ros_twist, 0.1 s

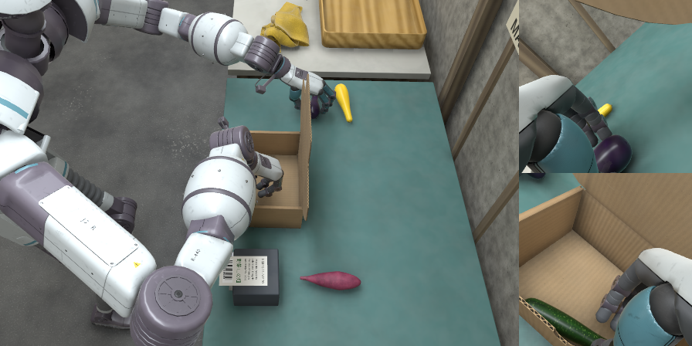R 556 -23 57, -26 2 -97, 94 22 -25, 21, tips 22 36 153, 30 77 154, 6 77 155. L 728 305 31, 24 7 -97, -96 14 -23, 44, tips 22 -28 153, 30 -90 154, 6 -95 154. Base. Camera 587 -774 1168, -1 58 -81, 100 3 0

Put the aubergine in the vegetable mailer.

right_twist: {linear: {x: 0.005, y: 0.007, z: 0.183}, angular: {x: 0.00, y: 0.00, z: 0.00}}
right_gripper: {position: 0.032}
right_thumb: {thumb_x: -0.001, thumb_y: 0.009, thumb_z: -0.008}
right_index: {index_x: 0.000, index_y: 0.011, index_z: 0.000}
right_middle: {middle_x: 0.000, middle_y: 0.000, middle_z: 0.000}
left_twist: {linear: {x: 0.000, y: 0.000, z: 0.000}, angular: {x: 0.00, y: 0.00, z: 0.00}}
left_gripper: {position: 0.055}
left_thumb: {thumb_x: 0.000, thumb_y: 0.000, thumb_z: 0.000}
left_index: {index_x: 0.000, index_y: 0.000, index_z: 0.000}
left_middle: {middle_x: 0.000, middle_y: 0.000, middle_z: 0.000}
cmd_vel: {linear: {x: 0.000, y: 0.000}, angular: {z: 0.00}}
